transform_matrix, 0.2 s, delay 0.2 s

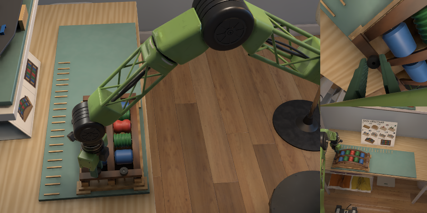R 931 310 868, 0 0 -100, -18 -98 0, 26. Base. Camera 646 1050 2001, 8 -68 -73, -99 -13 1
matrix: 0.983 -0.183 -0.002 0.931 -0.183 -0.983 0.001 0.310 -0.002 -0.001 -1.000 0.868; gripper: 0.026
base: 0.000 0.000 0.000

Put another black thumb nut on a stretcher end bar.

matrix: 0.655 -0.756 -0.002 0.931 -0.756 -0.655 -0.002 0.310 0.000 0.003 -1.000 0.857; gripper: 0.015
